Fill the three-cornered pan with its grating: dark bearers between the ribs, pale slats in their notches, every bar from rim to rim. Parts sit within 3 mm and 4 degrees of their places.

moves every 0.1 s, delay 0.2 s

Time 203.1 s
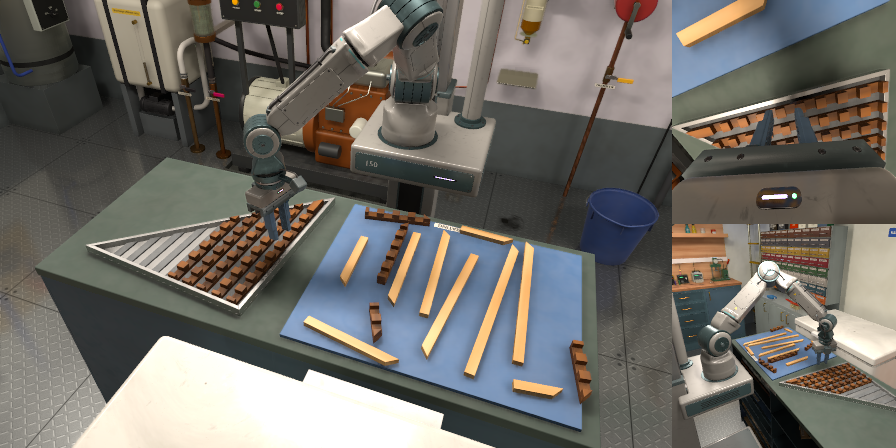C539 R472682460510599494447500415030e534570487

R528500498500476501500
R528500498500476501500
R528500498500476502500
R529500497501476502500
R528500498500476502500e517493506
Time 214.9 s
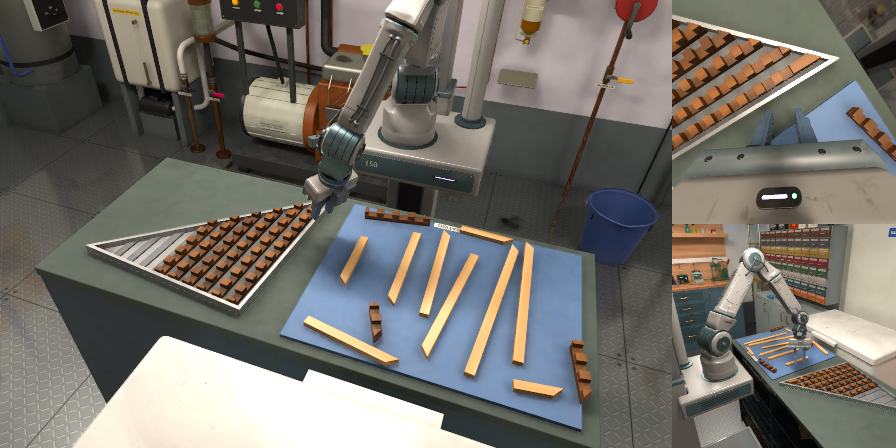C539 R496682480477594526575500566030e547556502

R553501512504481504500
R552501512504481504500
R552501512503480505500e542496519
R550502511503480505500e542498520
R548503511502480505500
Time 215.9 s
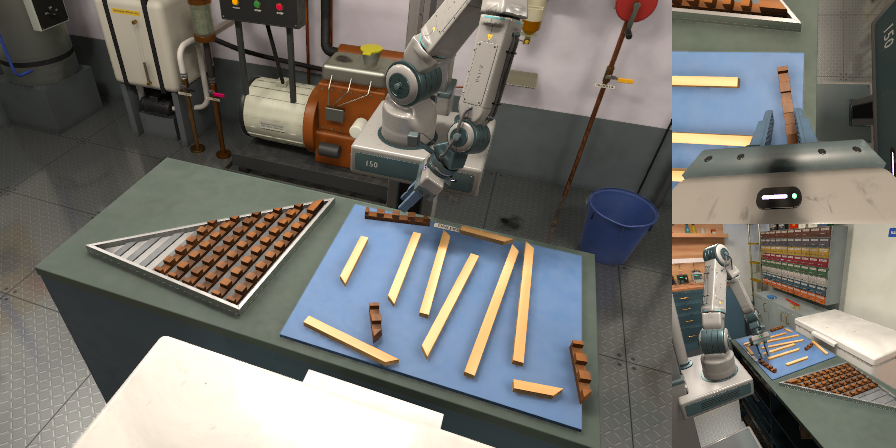C539 R542685491449585511521500598030e584554518

R504502501500499500500
hold
hold
hold
R500507500
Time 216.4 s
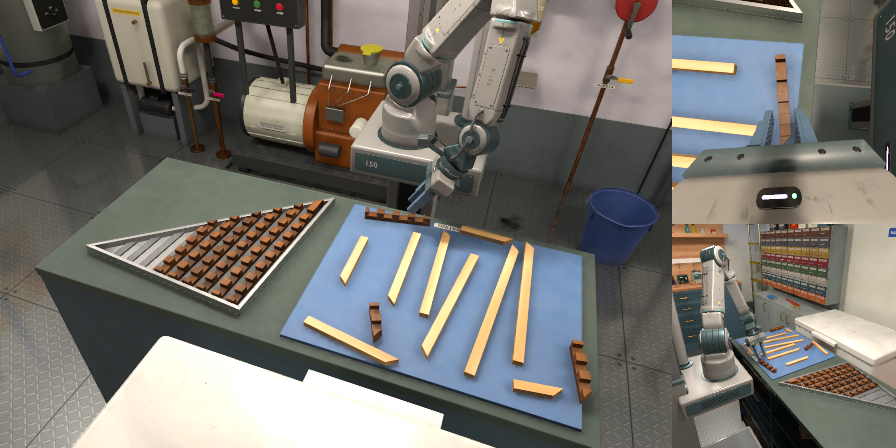C539 R545686491448585510518500598030e586555519

R500514500
R500517500
R500516499
R500512500
R500507500
R500503500
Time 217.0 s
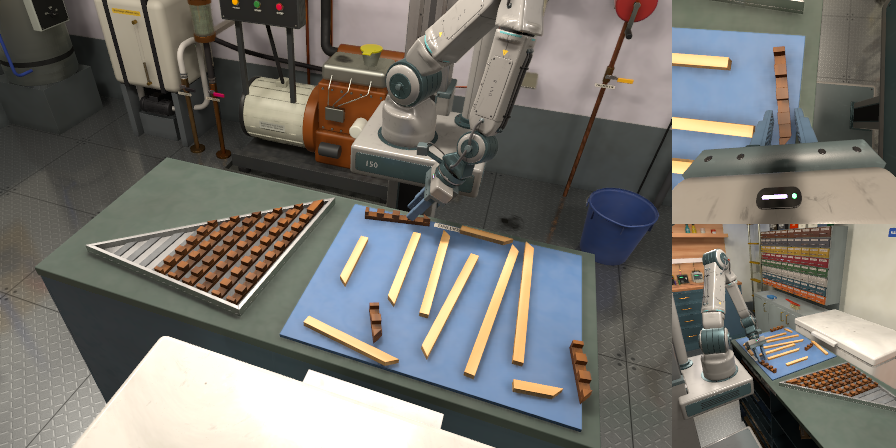C539 R545692491448585510518500598030e591560513

hold
hold
R500500500500500500470
hold
hold
hold
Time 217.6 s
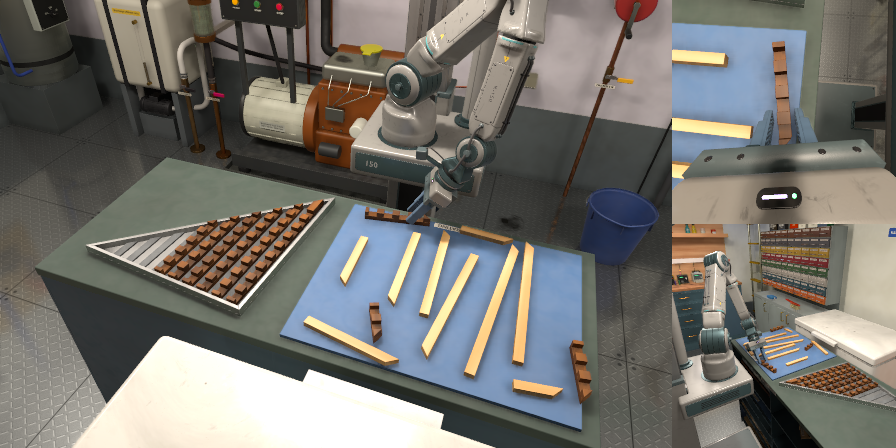C539 R545694491448585510518500598030e591561512

hold
hold
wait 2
R500499500500500500512
hold
R500500500
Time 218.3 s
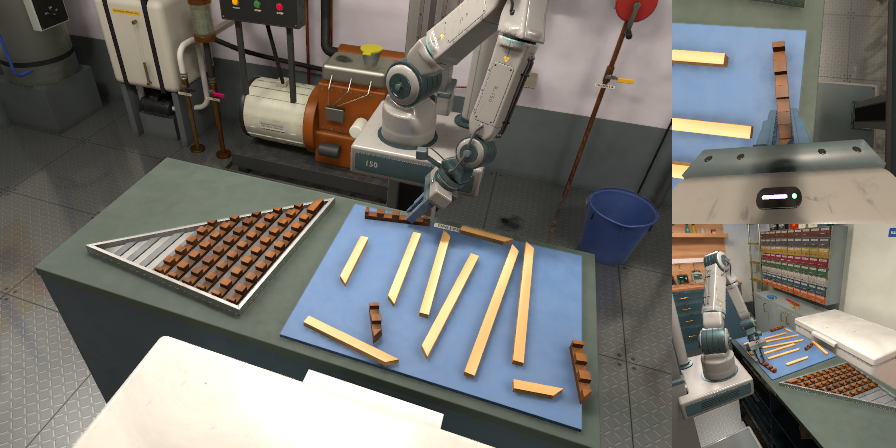C539 R545694491448585510518500598030e591561512

hold
R500498500
R500494500
R500489500
R500485500
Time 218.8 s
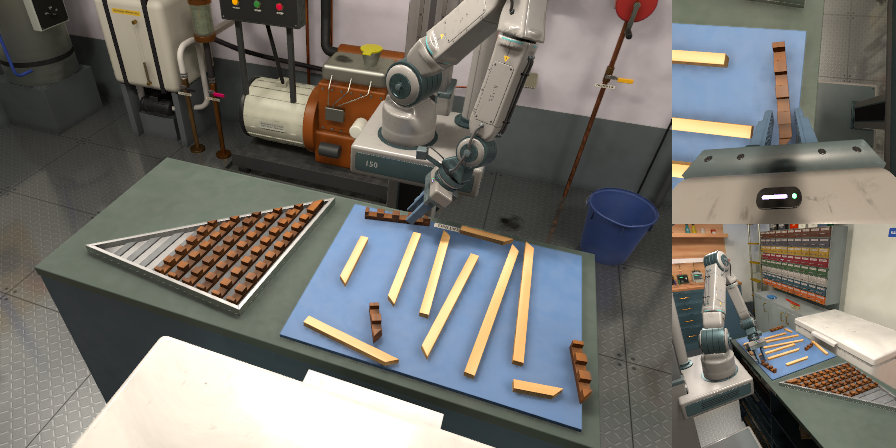C539 R545693491448585510518500598030e591561513

R500485500
R500488500
R499492500
R500494500
hold
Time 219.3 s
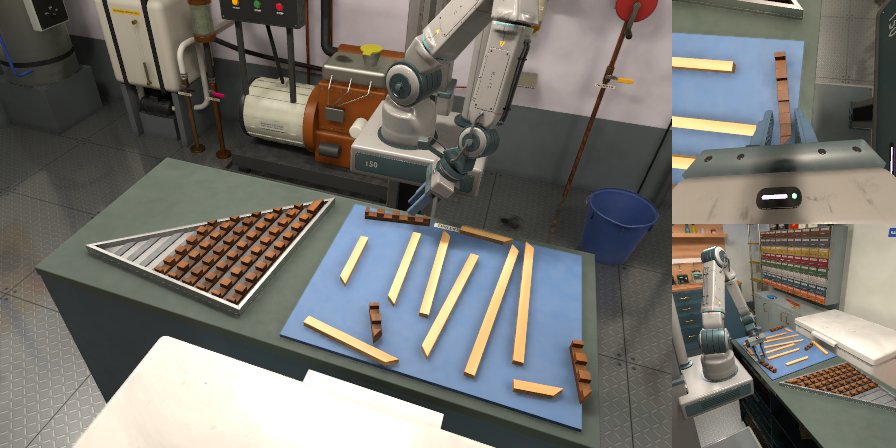C539 R545686491448585510518500598030e586555518

hold
hold
R499507500
R499514500
R499518500
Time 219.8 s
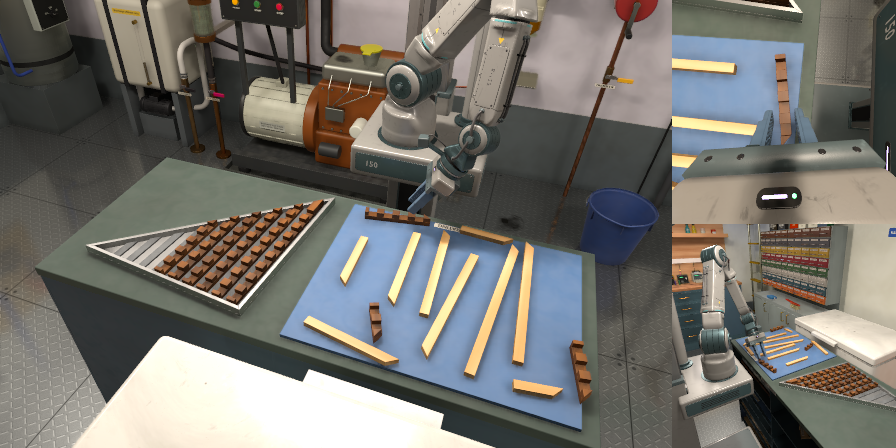C539 R545686491448585510518500598030e586555518

R500516499
R500512500
R500507500
R500503500
hold
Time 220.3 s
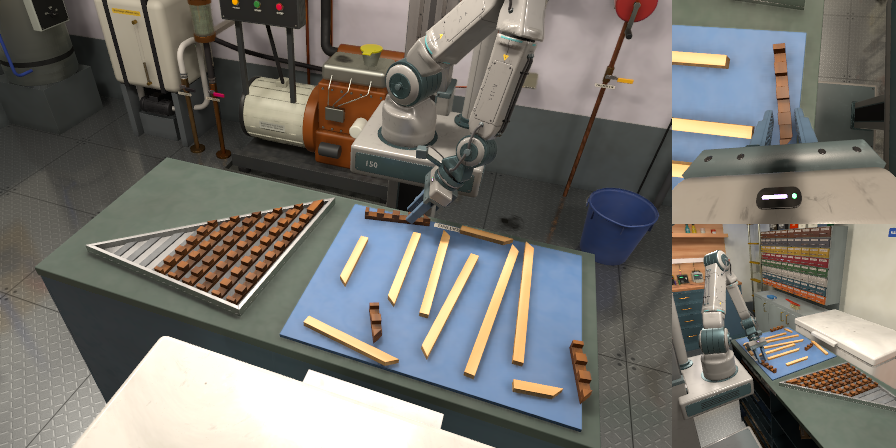C539 R545693491448585510518500598030e591561512

hold
R500500500500500500470
hold
hold
hold
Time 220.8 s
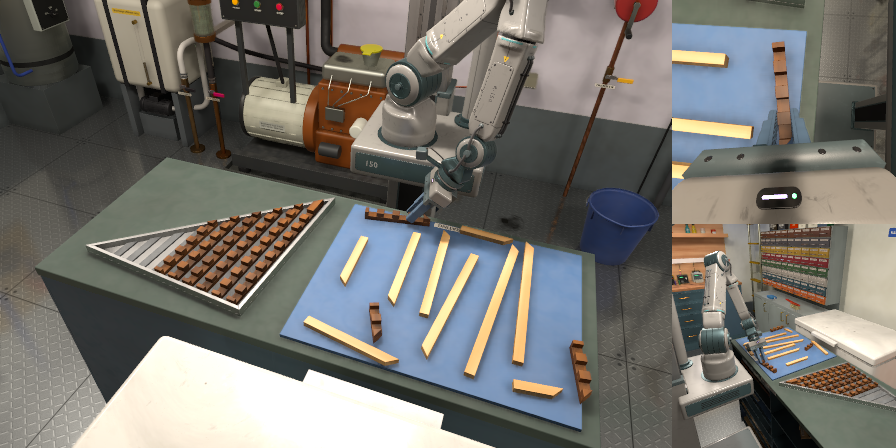C539 R545694491448585510518500598018e591561512

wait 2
R500494500
R500487500
R500479501
R499476501500501500500e485482519
R494478499500509500500e483486512
R487483498500519500500e482493499
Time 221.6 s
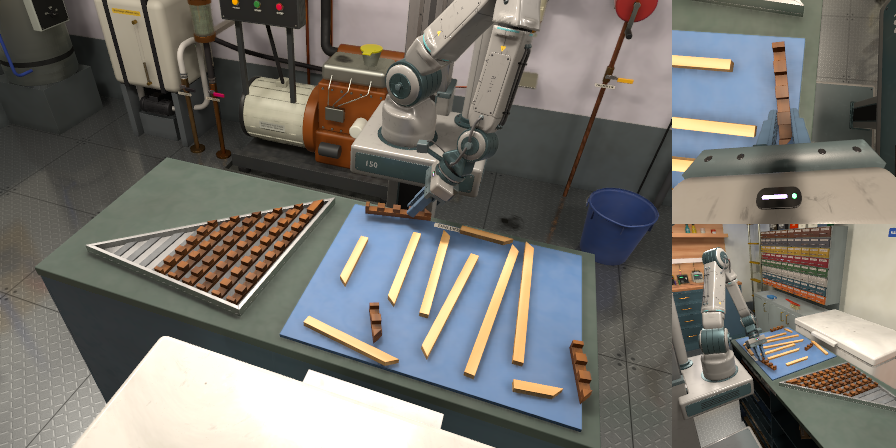C539 R545688491448585510518500598018e588557516

R478489497499530501500
R471493497499537501500
R465497496499541501500
R461499495499542501500
R459500495499541501500
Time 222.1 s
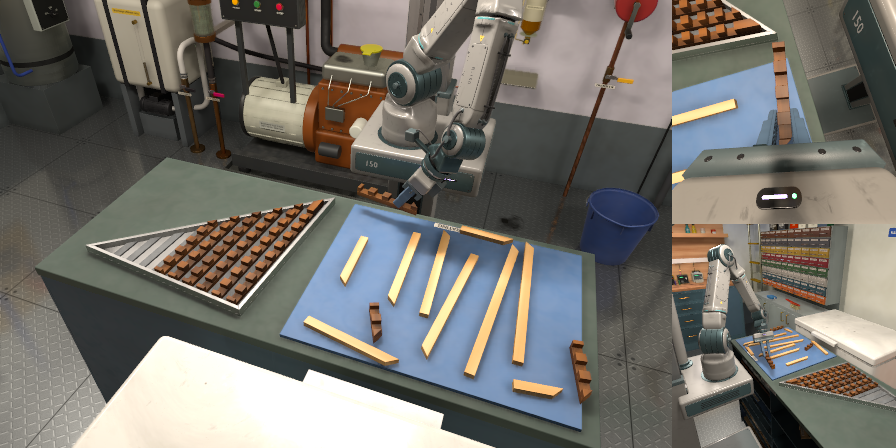C539 R536681490457585530559501581018e578554514

R459500494499541501500
R459500494499541501500
R458500495500541501500e465519470
R458500495500541501500e464520472
R459500495500541501500
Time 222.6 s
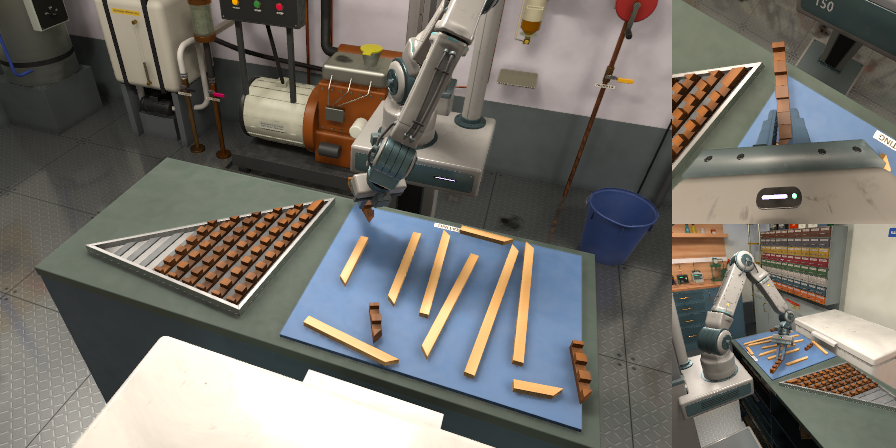C539 R515681487486585551598503522018e563561498

R459500495500541501500
R459499495500540502500
R459500495500540502500
R460500495500541501500
R459500495500541501500e454522493
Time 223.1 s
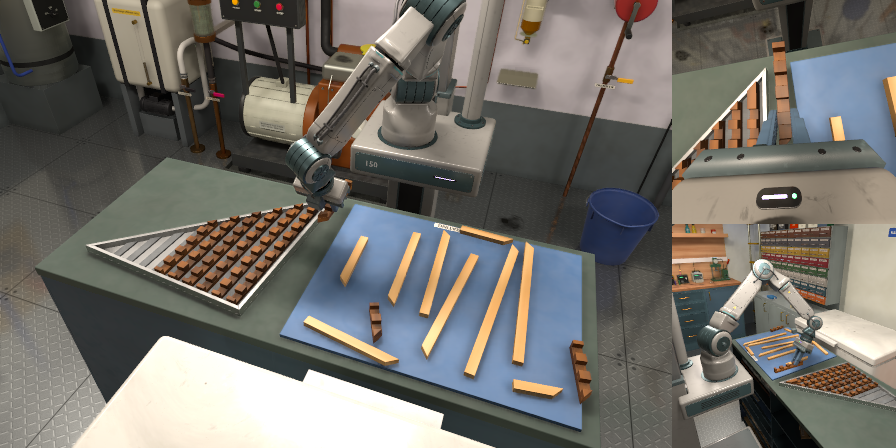C539 R494681484521585549588505453018e542571486

R459500495501541501500e456522496
R460500494501541501500e457520500
R460500495500541500500e457518505
R459499495500541500500
R459500495501541500500
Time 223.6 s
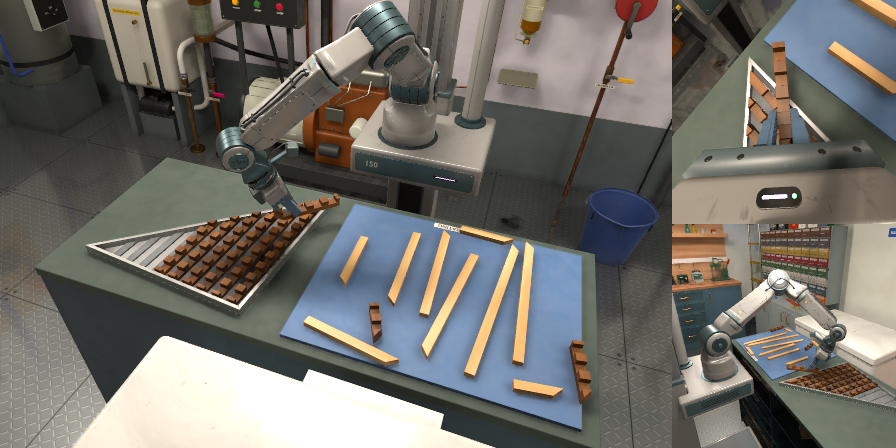C539 R474681481547585524535508407018e520581483

R459500494501541501500
R460500495501541501500
R460500495500541500500
R460500495500541500500e477508511
R459500494500541500500e482506510
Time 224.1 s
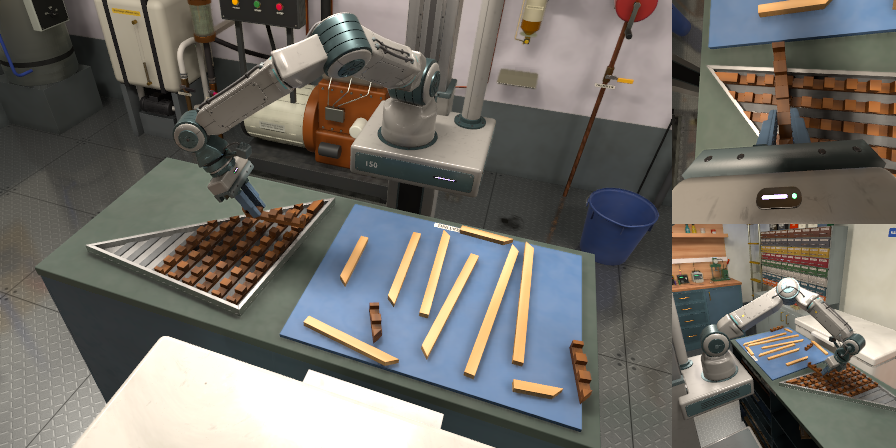C539 R454681479552585489465509407018e501588489

R460500494501541500500e486505508
R459500494500542499500e489503508
R459500494500542499500
R460501494500541500500
R461501494500541500500
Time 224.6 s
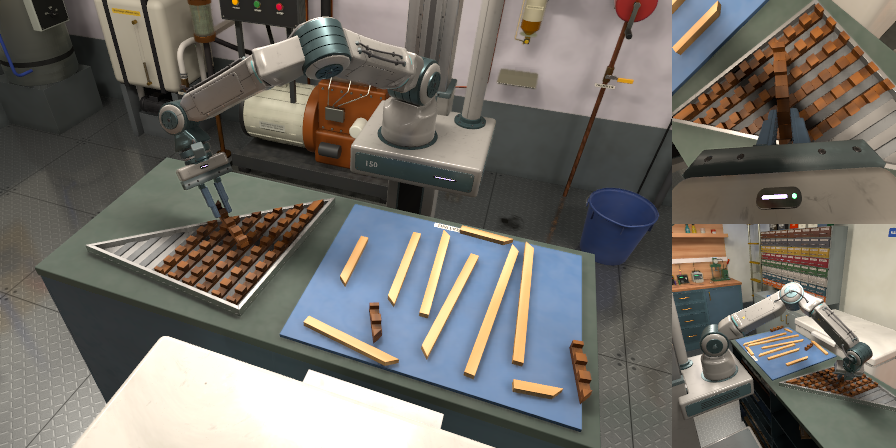C539 R433681476534584457412511453018e492591494

R462503494500542500500
R465505495500541499500e505502494
R471508496500536500500e507504491
R476509496500529500500e506506491
R484509497500519500500e504506493
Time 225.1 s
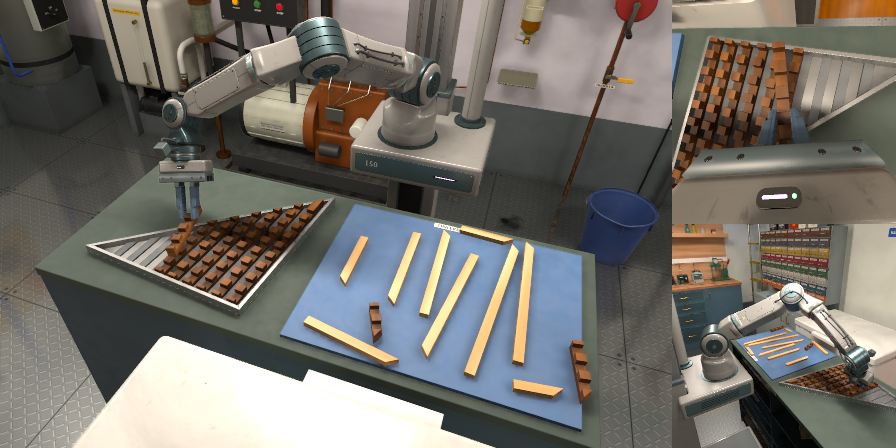C539 R414683473500584446403514522018e491591494

R489508498500511500500
hold
R498502500
hold
R500500500500500500500
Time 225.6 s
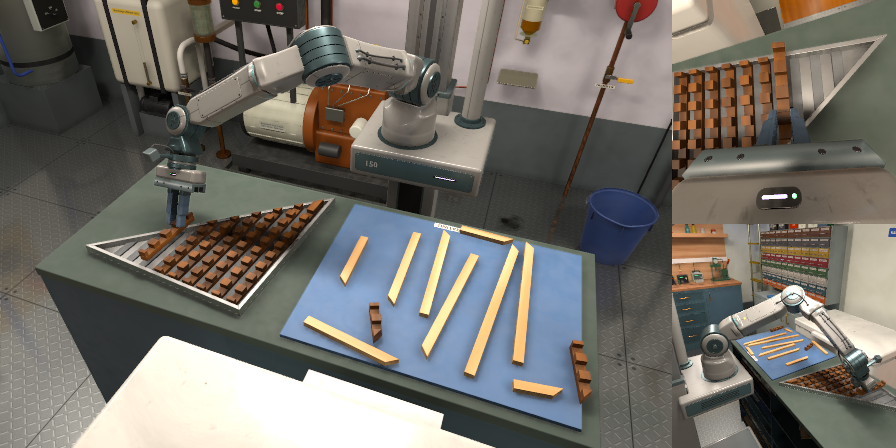C539 R407686472486584447412514545018e492594492

hold
R501503500
R501510500
R501516500
R500516500
R499511500
R499507500
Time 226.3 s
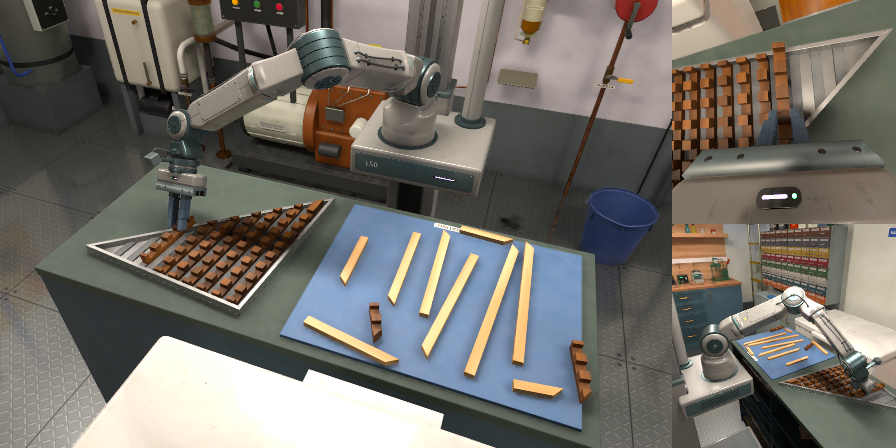C539 R408690472487584448412514545018e491596491

R498505499
R497502499
R497502499502500504500
R499504499505500510500
R499505498506500512500
